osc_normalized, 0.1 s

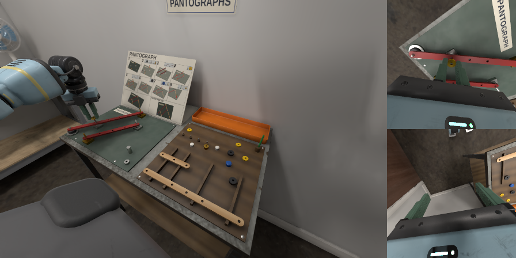R 384 -198 228, 0 0 -100, 0 100 0, 110. L 391 715 62, -1 -1 -100, 80 -60 0, 20. Base. Head 34 39. Camera 210 48 414, 64 44 -63, 56 -83 0

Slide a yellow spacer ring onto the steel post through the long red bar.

[0.000, 0.000, 0.000, 0.000, 0.000, 0.000, -1.00, -0.001, -0.003, -0.015, 0.000, 0.000, 0.000, 1.00, 0.000, 0.000, 0.000, 0.000, 0.000]
